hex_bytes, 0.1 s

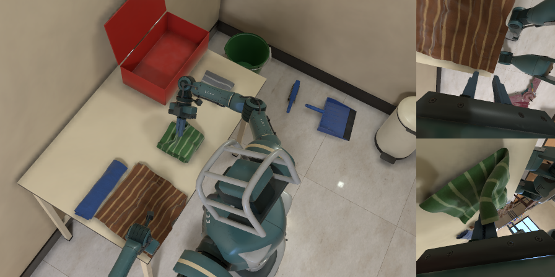R -2 1690 921, -11 65 -75, 81 -37 -44, 3. L -111 1660 439, 4 99 10, 87 1 -50, 32. Base. Camera 1758, 6 88 47, 100 -7 0

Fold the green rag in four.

7FD7E47FD7E77EC81AFFF800800800800800800B63800800800
